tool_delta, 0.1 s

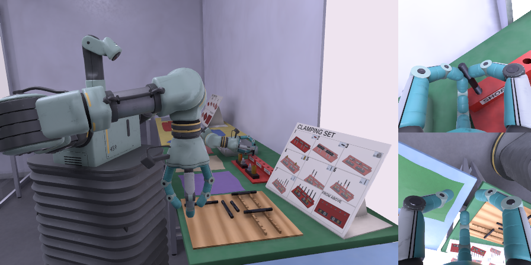R -29 275 579, 0 100 0, -9 0 100, 40, tips 0 -29 147, 24 14 147, -24 14 147. L 285 400 1503, 98 17 -7, -6 -4 -100, 7, tips 0 15 132, 6 -7 131, -6 -8 131. Base. Camera 486, -1 20 98, 100 3 0

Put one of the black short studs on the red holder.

R500500500500500500499t500500500i500500500m500500500 L500500500500500500493t500495498i498504497m501504497 B500500500
